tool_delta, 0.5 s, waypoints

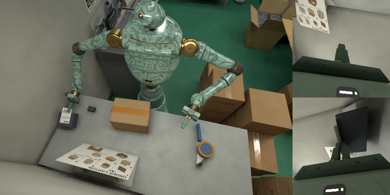R -605 1037 465, -18 19 -97, 4 98 19, 7. L 214 907 295, -55 15 -82, 83 0 -56, 0. Base. Camera 1148, -2 87 49, 100 2 0

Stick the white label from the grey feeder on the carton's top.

R501486499506501499493 L501501499500500500501
